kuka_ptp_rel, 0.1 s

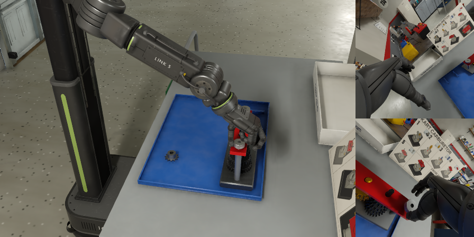R joints 80 57 -113 55 105 -25 -3, 612 -496 153, 0 -1 -100, 100 -4 0, 44, tips 6 8 104, 20 65 105, 5 65 105, -8 34 56, -18 33 50. L joints 135 0 -112 88 -80 68 -95, 500 -103 486, 0 0 -100, -100 0 0, 81, tips 13 10 103, 18 -89 104, 3 -90 105, -11 -90 102, -24 -88 86. Torso joints 886. Base. Camera 645 -1301 797, -20 79 -58, 97 22 -4

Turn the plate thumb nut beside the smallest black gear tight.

R: PTP_REL {A1 2.64, A2 1.85, A3 -3.99, A4 4.26, A5 -3.12, A6 1.69, A7 4.56}
R: GRIP(36.9)
R: SET_thumb({thumb_x 1.5, thumb_y 1.6, thumb_z -0.1})
L: PTP_REL {A1 -0.03, A2 -0.13, A3 -0.01, A4 -0.03, A5 -0.03, A6 0.00, A7 0.09}
